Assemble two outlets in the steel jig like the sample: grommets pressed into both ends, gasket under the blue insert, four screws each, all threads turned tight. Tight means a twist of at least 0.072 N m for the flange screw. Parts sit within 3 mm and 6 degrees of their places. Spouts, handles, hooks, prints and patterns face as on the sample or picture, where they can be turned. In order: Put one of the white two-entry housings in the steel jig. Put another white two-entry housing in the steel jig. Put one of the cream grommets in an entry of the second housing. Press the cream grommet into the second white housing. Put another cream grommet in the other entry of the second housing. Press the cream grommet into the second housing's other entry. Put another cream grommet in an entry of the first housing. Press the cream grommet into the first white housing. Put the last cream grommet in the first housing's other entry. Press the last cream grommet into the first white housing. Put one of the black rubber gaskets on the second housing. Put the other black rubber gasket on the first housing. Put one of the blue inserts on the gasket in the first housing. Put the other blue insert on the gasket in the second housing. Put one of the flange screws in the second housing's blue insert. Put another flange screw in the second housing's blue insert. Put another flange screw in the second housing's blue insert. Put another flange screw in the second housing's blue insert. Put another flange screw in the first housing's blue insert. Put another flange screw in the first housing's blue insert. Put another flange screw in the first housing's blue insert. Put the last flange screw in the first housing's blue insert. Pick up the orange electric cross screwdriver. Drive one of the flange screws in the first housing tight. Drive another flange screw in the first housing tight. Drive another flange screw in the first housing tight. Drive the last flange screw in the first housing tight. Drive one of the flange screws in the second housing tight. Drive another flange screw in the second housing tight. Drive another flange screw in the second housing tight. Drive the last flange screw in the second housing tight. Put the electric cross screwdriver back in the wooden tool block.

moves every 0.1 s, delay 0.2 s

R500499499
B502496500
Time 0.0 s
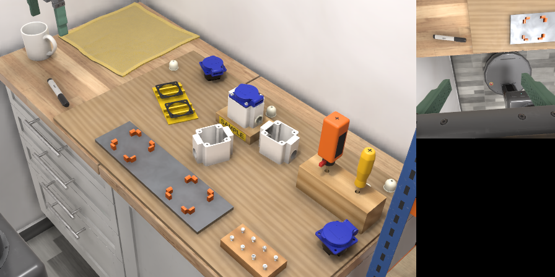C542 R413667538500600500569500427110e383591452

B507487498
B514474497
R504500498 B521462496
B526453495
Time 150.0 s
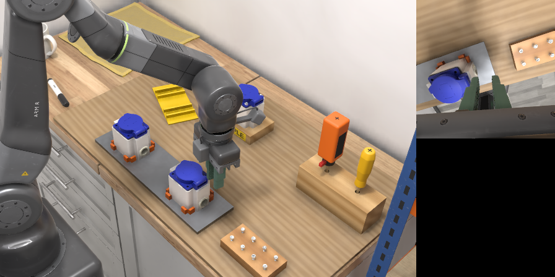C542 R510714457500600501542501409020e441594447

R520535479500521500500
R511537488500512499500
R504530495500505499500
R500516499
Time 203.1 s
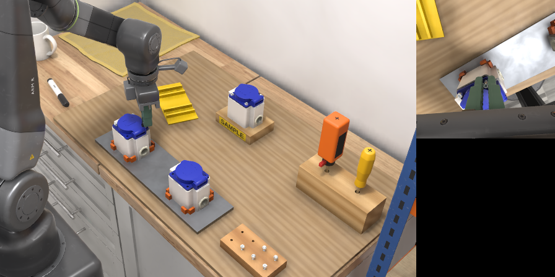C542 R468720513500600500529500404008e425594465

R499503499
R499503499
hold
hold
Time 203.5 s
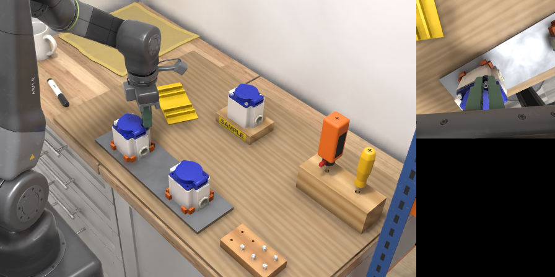C542 R468720513500600500529500404008e425595465

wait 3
R500499499500500500506
hold
hold
R499500499
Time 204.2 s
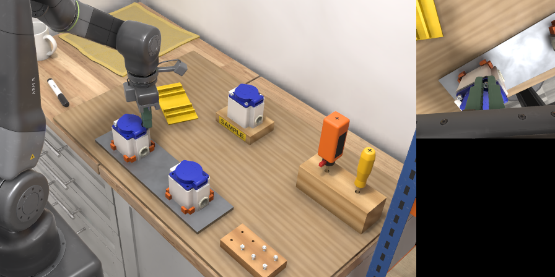C542 R468721513500600500529500404008e425595465

hold
hold
R499494499
R500483498
R504476493500498500506
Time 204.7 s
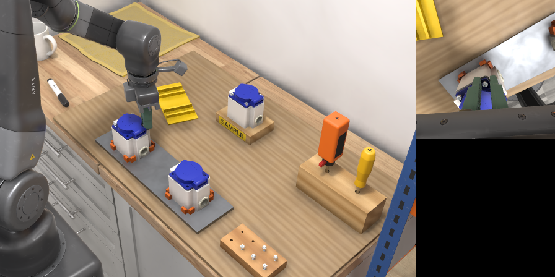C542 R467721512500600500529500404014e425595465

R510477485500495500500
R517485474500492500500
R524495464500489500500
R528502457500487500500
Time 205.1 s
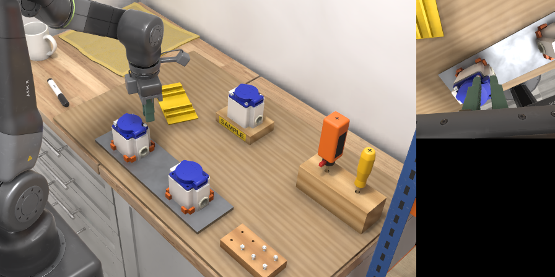C542 R469713510500600500532500405014e423592459

R530504454500486500500
R531504453500486499500
R532504453500486499500
R532504453499486499500
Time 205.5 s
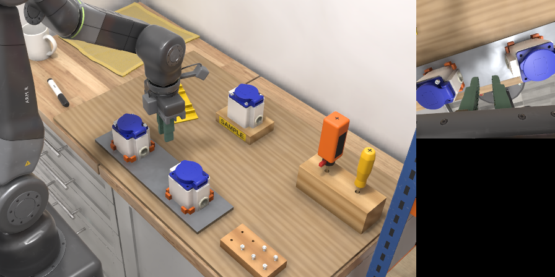C542 R482712490499600501551501414020e425591452

R531504453499485500500
R531505453499485500500
R532505453499486499500
R532504453499486499500
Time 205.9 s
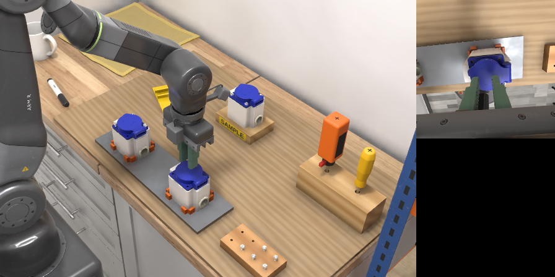C542 R495714470499600501568501427020e431592449

R531504454500485499500
R531505454500485499500
R531505453499486499500
R529511456499487500500
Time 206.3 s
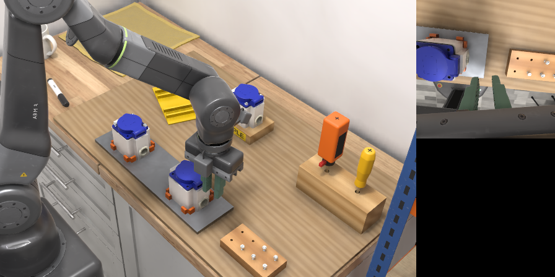C542 R509716451500600501582501443020e440594445

R526522461499488500500
R519530472499491499500
R509531486
R502523496
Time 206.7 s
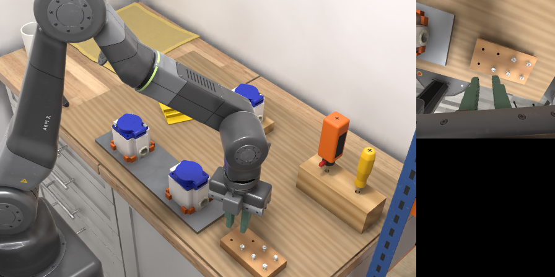C542 R521723433499600501591501459020e453598441

R500511500
R499502500500499500500
hold
hold
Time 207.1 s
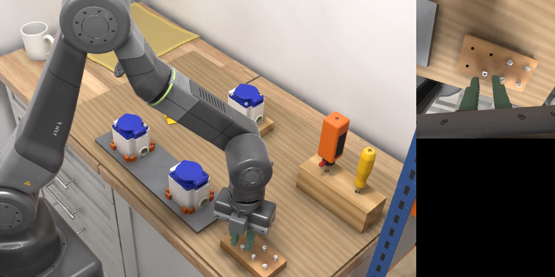C542 R522731431500600500592500461020e462603440

hold
hold
R499499501
R498499502
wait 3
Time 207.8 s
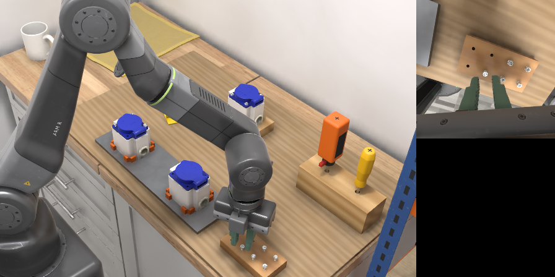C542 R522731431500600500592500461020e462603440

R499506500
R499512500
R499510500
hold
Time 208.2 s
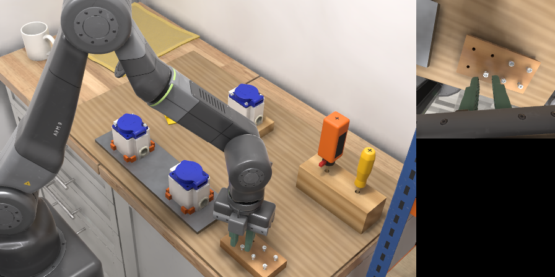C542 R522733431500600500592500461020e462603440

hold
R499499500500501499487
hold
R499499500500500500500
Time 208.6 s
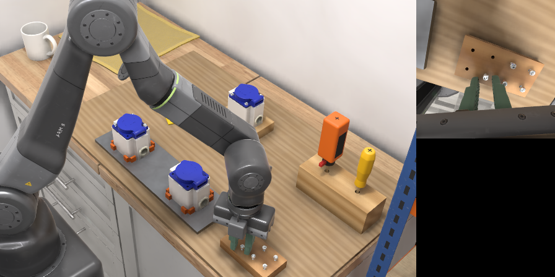C542 R522735431500600500592500461020e464604440

hold
hold
hold
hold
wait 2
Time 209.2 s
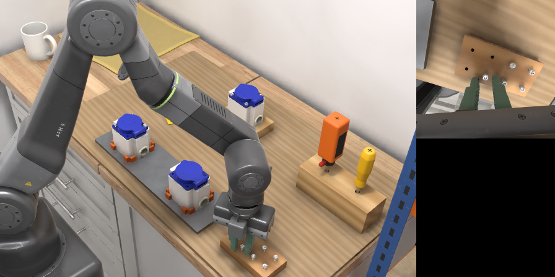C542 R522735431500600500592500461020e464604440

hold
R499500501500500500497
hold
hold
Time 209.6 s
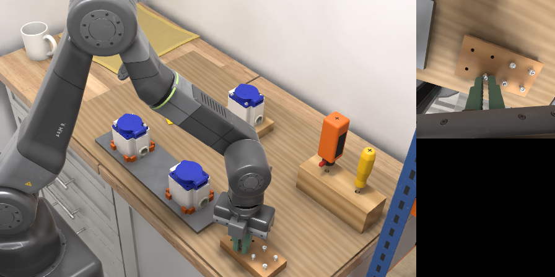C542 R522735431500600500592500461008e464604440

hold
R498486500
R497472501
R492459507
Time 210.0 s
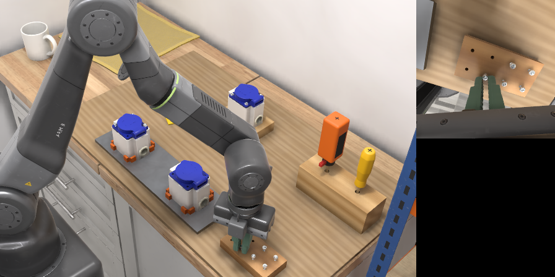C542 R522735431500600500592500461008e464604440

R486455515
R476462525
R467474533
R462485539
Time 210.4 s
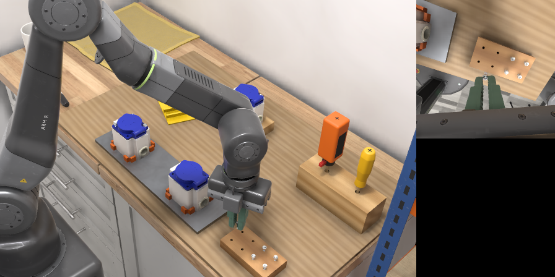C542 R519719434500600500592500461008e452598440

R461490541
R461493541500500500500
R461494541
R461494541
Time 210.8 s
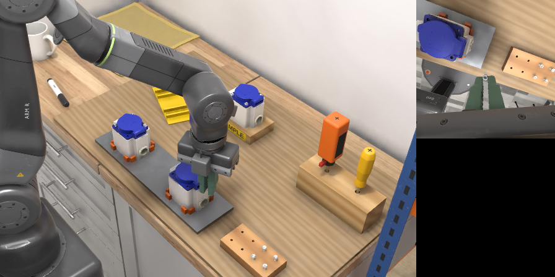C542 R503711452500600500592500461008e435592443

R461493541
R461493541
R461494542
R462494542
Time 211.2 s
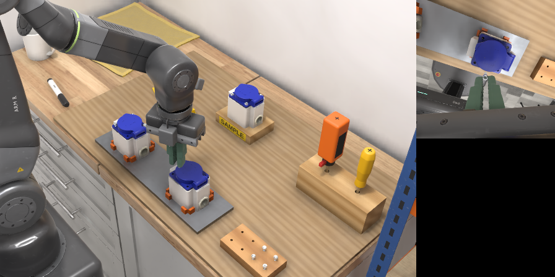C542 R486708469501600499592499461008e422590443

R461494541
R461493541
R462496541
R466507538
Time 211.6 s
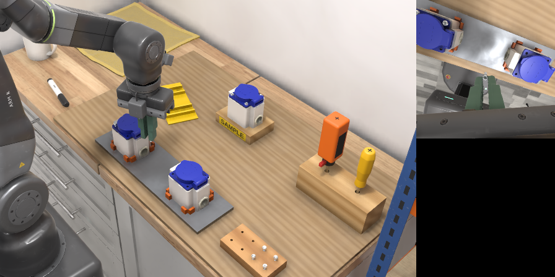C542 R472706485501600499592499461008e415589441

R471520532
R482527520
R493527509
R499518502
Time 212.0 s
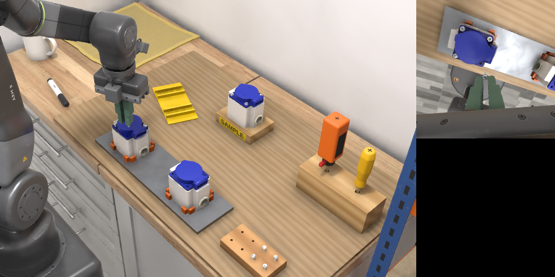C542 R456710501501600499592499461008e414589445

hold
hold
hold
hold
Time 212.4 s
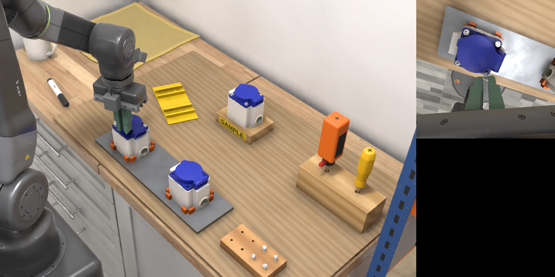C542 R455716502500600500592500461008e417590452

hold
R501500499
hold
hold
R500500500
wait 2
R500503499
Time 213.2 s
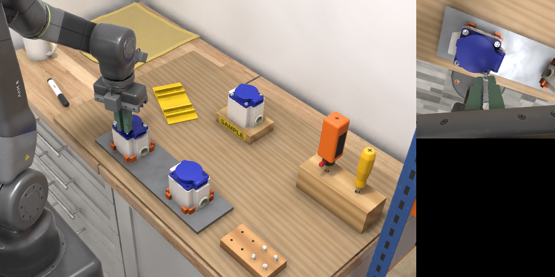C542 R456716502500600500592500461008e417590452

R500506499
R500507500
R500505500
hold
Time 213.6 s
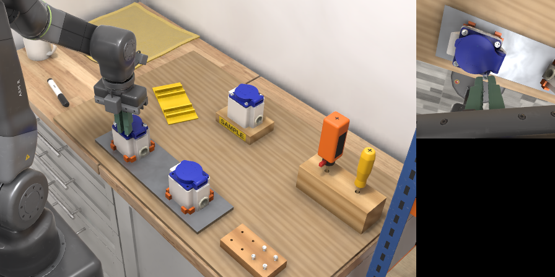C542 R456718502500600500592500461008e417591453

hold
hold
R500504500
R500507500
R500506500
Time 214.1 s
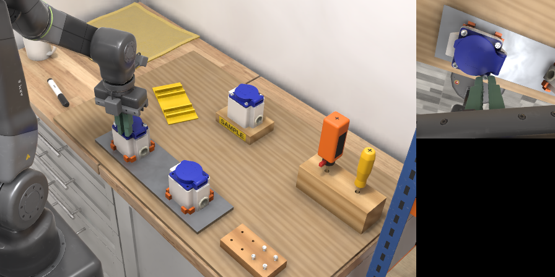C542 R456719502500600500592500461008e418591454

R500502499500500500504
hold
hold
hold
hold
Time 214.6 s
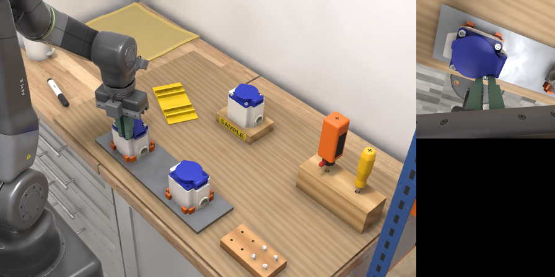C542 R456721502500600500592500461008e419591456

hold
R499500500500500500510
R499500500500500500505
hold
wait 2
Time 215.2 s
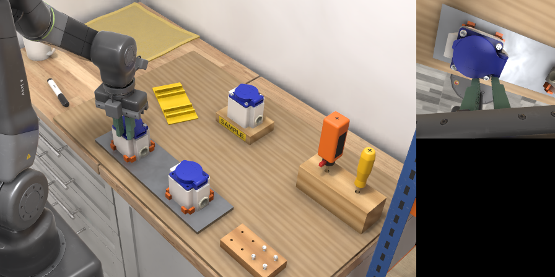C542 R456721502500600500592500461018e418591456

hold
hold
hold
R500494499
R501483499
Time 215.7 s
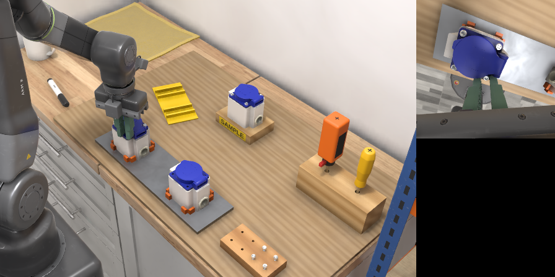C542 R456721502500600500592500461013e418591456

R505476495500502500506
R512477488500505500500
R521485480500509500500
R529494473500513500500
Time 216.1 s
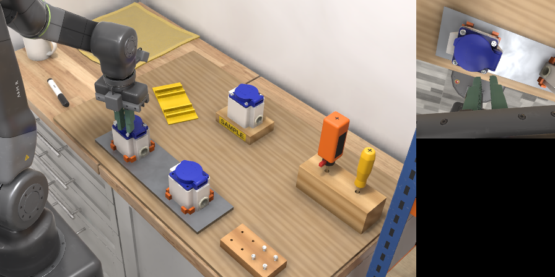C542 R457714501500600500591500459013e417590451

R535501468500515500500
R538504465500517500500
R539504464500517500500
R539504464499517500500
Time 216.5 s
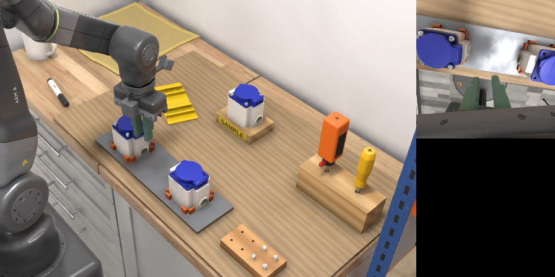C542 R470712489500600500582500442019e418590446

R540504464499517499500
R540504463499518499500
R540504463499518499500
R540504463500517499500
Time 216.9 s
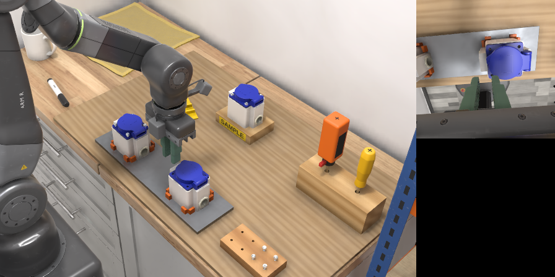C542 R487714474500600500565501424019e425591447

R540504464500517499500
R539504464499517500500
R539504464499517500500
R540504464499517499500
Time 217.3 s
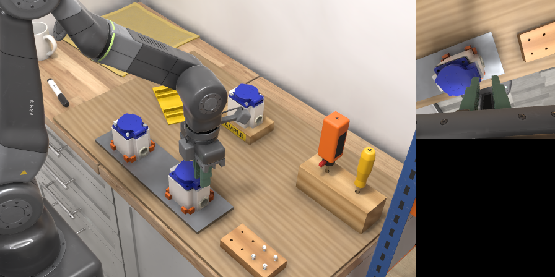C542 R503715458500600501543501410019e436593446

R540504464499518499500
R539505464500517500500
R535512466500516500500
R531523471499514499500
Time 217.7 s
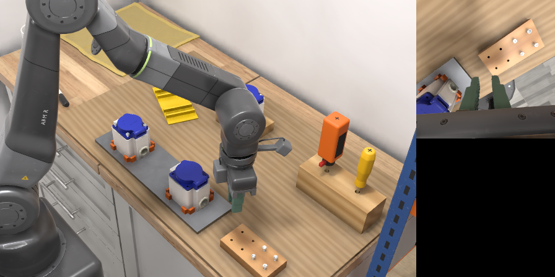C542 R521717443500600500518500402019e449597444

R521529480499510499500
R510529491
R502521498500501499500
R499509500
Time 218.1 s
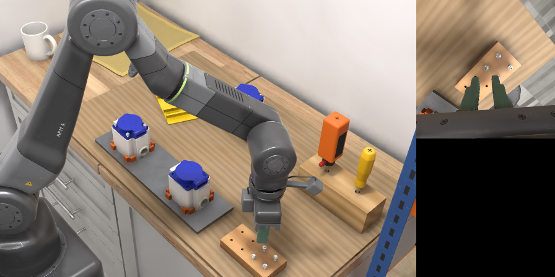C542 R532725433499600500502500400019e464604441

R498501500
hold
hold
hold
